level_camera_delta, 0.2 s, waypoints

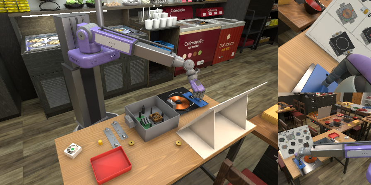R 388 636 916, 0 100 0, 51 0 -86, 15, tips 15 22 122, 15 71 123, 7 33 70, -8 28 65, -17 31 56. Base. Camera 668, 0 54 84, 100 0 0

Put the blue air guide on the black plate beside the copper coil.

R500500500500500500511t500492500i500509500m500501504r500501505l500499504
